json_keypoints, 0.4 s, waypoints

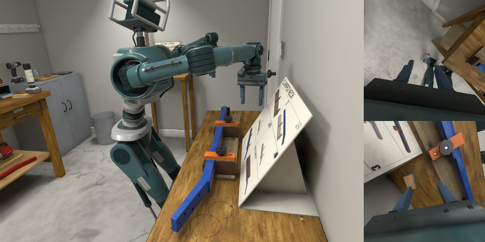R 512 -118 1027, 0 -1 -100, -93 37 0, 62. L 337 353 1062, -1 0 -100, 27 -96 0, 53. Base. Camera 385 -1153 1338, -16 92 -35, 99 14 -7
{"right": {"points": [512.7, -117.6, 1146.9, 550.6, -133.4, 1026.8, 474.0, -103.0, 1026.9]}, "left": {"points": [337.9, 352.8, 1181.9, 346.7, 317.3, 1061.8, 326.9, 387.9, 1061.9]}, "base": [0.0, 0.0, 0.000]}

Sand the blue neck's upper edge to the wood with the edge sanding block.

{"right": {"points": [589.8, -120.7, 1055.7, 628.3, -137.1, 936.0, 552.0, -106.0, 935.5]}, "left": {"points": [338.0, 352.8, 1181.8, 346.7, 317.3, 1061.7, 326.9, 388.0, 1061.8]}}
